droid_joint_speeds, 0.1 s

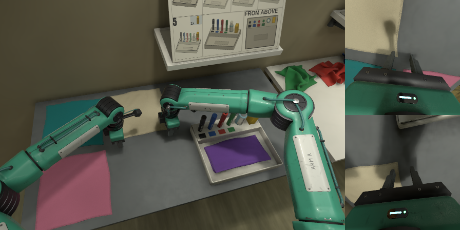R joints 100 20 -110 83 -78 75 -30, 648 -66 834, -1 0 -100, -100 0 1, 42. L joints 89 31 -94 88 90 -86 -33, 644 145 830, -1 0 -100, -100 -1 1, 42. Torso joints 516. Base. Camera 217 88 1601, 53 -20 -82, -27 -96 6

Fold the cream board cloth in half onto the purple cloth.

[-0.15, -0.09, -0.05, -0.24, -0.05, -0.09, -0.13, 0.62, -0.15, -0.10, -0.02, -0.26, -0.10, 0.11, -0.15, 0.62, 0.065, 0.000, 0.000, 0.00]
